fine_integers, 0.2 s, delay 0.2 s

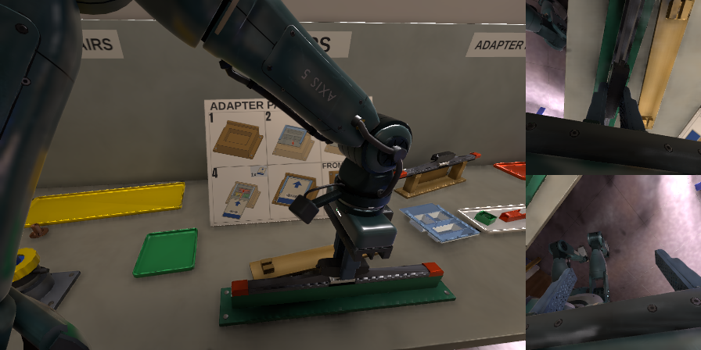R 285 -304 259, 0 0 -100, 0 -100 0, 110. L 393 22 80, 0 -1 -100, 86 51 -1, 17. Base. Head 24 29. Camera 112 37 383, 80 36 -49, 41 -91 0
28455,-30369,25865,-31410,23,-16,11000,39340,2202,8011,15609,27223,-147,1744,0,0,0,4205,5072

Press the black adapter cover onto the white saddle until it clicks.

28521,-30366,25989,-31414,24,-6,11000,39425,2241,6811,15621,27175,-88,816,5,18,2,4212,5075
